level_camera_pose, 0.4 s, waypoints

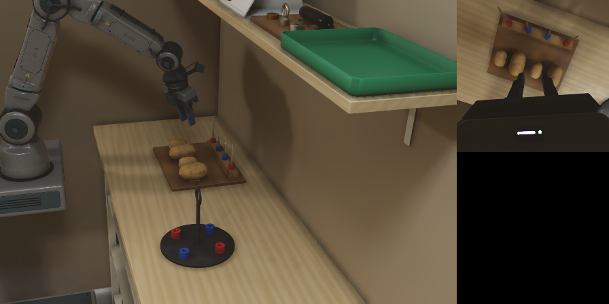R -104 691 1699, 22 95 21, 66 1 -75, 34. Camera 875, 2 43 90, 100 -4 0
R474673675522595521566501425034

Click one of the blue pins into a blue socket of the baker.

R494688690527586543584501445034
